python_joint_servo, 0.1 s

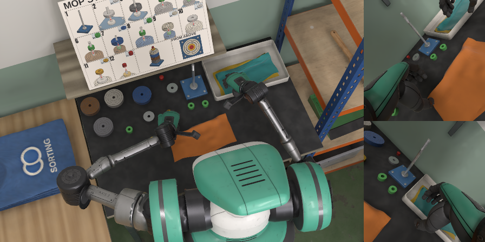R joints 31 14 -24 108 18 -82 8, 545 -82 86, 8 2 -100, 92 38 8, 52, tips 15 14 125, 21 80 125, 4 81 126, -13 81 122, -28 83 109. L joints 73 65 -88 132 34 -64 69, 435 151 60, 2 -1 -100, -98 17 -3, 51, tips 15 -14 124, 21 -80 125, 4 -81 125, -13 -80 122, -27 -82 109. Torso joints 248. Base. Camera -278 143 1709, 41 -1 -91, -12 -99 -4
right.servo_j([0.539, 0.244, -0.412, 1.887, 0.321, -1.427, 0.135])
right.gripper.move(0.052)
right.move_thumb(0.015, 0.014, 0.125)
right.move_index(0.021, 0.080, 0.125)
right.move_middle(0.004, 0.081, 0.126)
right.move_ring(-0.013, 0.081, 0.122)
right.move_little(-0.028, 0.083, 0.109)
left.servo_j([1.273, 1.143, -1.530, 2.299, 0.591, -1.112, 1.197])
left.gripper.move(0.051)
left.move_thumb(0.015, -0.014, 0.124)
left.move_index(0.021, -0.080, 0.125)
left.move_middle(0.004, -0.081, 0.125)
left.move_ring(-0.013, -0.080, 0.122)
left.move_little(-0.027, -0.082, 0.109)
torso.move(0.248)
base.move(0.000, 0.000, 0.000)

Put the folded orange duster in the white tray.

right.servo_j([0.512, 0.219, -0.456, 1.938, 0.264, -1.472, 0.194])
right.move_thumb(0.015, 0.013, 0.125)
right.move_index(0.021, 0.081, 0.125)
left.servo_j([1.259, 1.143, -1.537, 2.297, 0.572, -1.102, 1.200])
left.move_ring(-0.013, -0.081, 0.122)
left.move_little(-0.027, -0.083, 0.109)
